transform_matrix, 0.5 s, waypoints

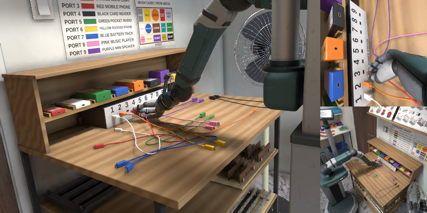R 100 764 828, -37 93 -6, 60 19 -78, 2, tips 15 37 124, 23 55 125, 5 55 126. Base. Camera -689 7 1117, 75 61 -25, 61 -79 -8
matrix: 0.711 0.596 -0.374 0.100 0.327 0.191 0.926 0.764 0.623 -0.780 -0.059 0.828; gripper: 0.002; thumb: 0.015 0.037 0.124; index: 0.023 0.055 0.125; middle: 0.005 0.055 0.126
base: 0.000 0.000 0.000

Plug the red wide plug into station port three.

matrix: 0.671 0.630 -0.391 0.105 0.349 0.197 0.916 0.779 0.654 -0.751 -0.087 0.829; gripper: 0.001; thumb: 0.013 0.047 0.120; index: 0.023 0.054 0.124; middle: 0.006 0.045 0.120
